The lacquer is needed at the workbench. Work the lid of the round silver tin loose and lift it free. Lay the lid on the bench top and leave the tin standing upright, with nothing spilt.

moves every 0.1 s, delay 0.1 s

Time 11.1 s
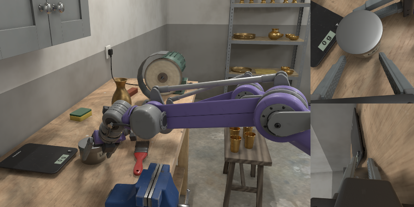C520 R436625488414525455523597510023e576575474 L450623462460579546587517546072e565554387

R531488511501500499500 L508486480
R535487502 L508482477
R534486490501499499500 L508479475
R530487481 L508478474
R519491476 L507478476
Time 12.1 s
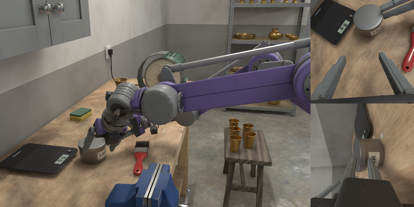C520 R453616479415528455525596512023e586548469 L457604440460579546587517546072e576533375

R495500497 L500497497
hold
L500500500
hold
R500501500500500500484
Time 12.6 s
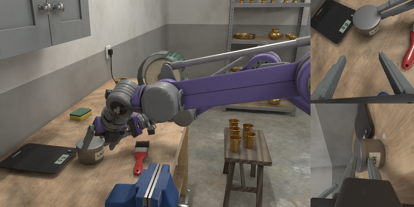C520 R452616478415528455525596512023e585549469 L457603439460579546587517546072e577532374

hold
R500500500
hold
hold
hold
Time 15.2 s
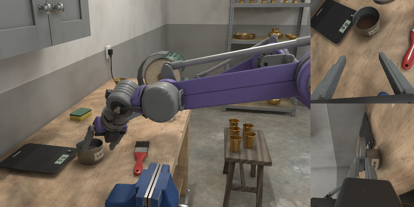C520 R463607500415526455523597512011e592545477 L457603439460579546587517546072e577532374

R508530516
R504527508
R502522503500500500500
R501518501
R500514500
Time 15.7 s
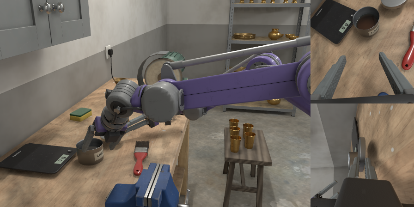C520 R467621509414525455522597511011e590554483 L457603439460579546587517546072e577532374

R500511500
R500508500
R500505500
hold
hold
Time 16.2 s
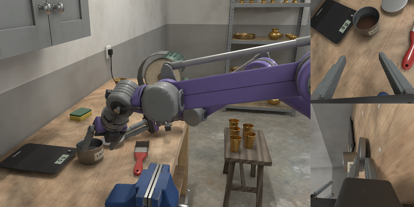C520 R467626509414525455522597511011e589558484 L457603439460579546587517546072e577532374

hold
R500500500500500500510
R500500500500500500507
hold
hold
R501500501
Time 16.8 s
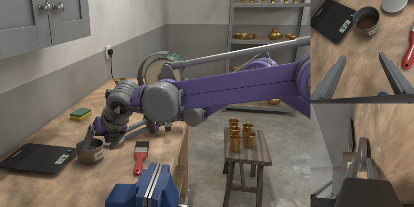C520 R467626509414524455522597511018e588558484 L457603439460579546587517546072e577532374

R505500503
R509496505
R512490506
R511490505
hold
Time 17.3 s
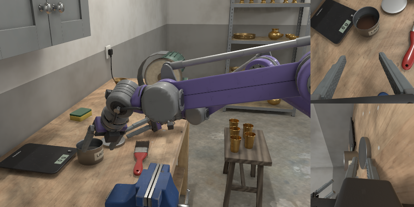C520 R471624511414524455522597511018e590555485 L457603439460579546587517546072e577532374

R501499501
hold
L500500500
R502494501500500500540
R507485503500500500540
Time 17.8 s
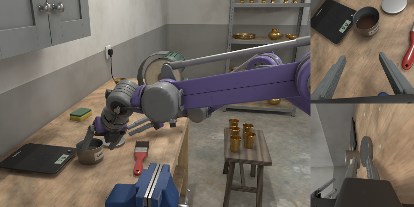C520 R472623511414524455522597511018e591554485 L457603439460579546587517546072e577532374

R512475506500500500540
R515468508500500500540
R516466508500499500540
R514468508500499500531
R512473507
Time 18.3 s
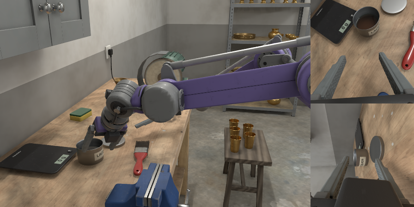C520 R478609514414525455522597512064e597544484 L457603439460579546587517546072e577532374

R509479505
R506486503
hold
hold
hold
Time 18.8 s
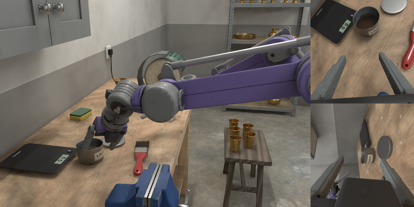C520 R483600517415525454522597512080e602538482 L457603439460579546587517546072e577532374

R500500500
hold
hold
hold
hold
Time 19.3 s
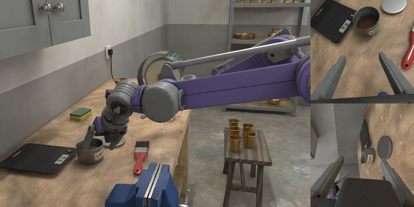C520 R483600517415525454522597512080e601539482 L457603439460579546587517546072e577532374

hold
hold
hold
hold
hold
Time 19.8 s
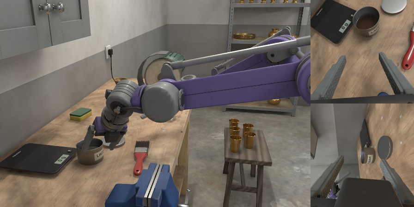C520 R483600517415525454522597512080e601539482 L457603439460579546587517546072e577532374

done
